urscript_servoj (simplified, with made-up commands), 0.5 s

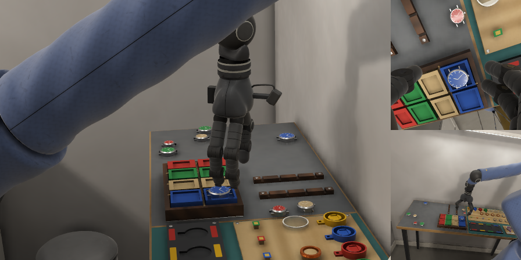R joints 138 42 -123 126 -69 28 -42, 603 -212 94, 1 4 -100, -85 -52 -3, 90, tips 0 -62 177, 15 51 178, -15 50 178. Torso joints 414. Base. Camera -156 -1076 550, 58 75 -32, 78 -62 -5
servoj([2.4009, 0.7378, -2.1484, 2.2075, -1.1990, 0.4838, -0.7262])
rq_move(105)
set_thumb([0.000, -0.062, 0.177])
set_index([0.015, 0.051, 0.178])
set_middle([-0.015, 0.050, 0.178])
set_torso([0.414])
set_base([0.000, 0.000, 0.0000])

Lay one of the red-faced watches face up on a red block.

servoj([2.3902, 0.7537, -2.1483, 2.1846, -1.2236, 0.4766, -0.4006])
rq_move(159)
set_thumb([0.000, -0.043, 0.177])
set_index([0.015, 0.035, 0.178])
set_middle([-0.015, 0.035, 0.178])
set_torso([0.415])
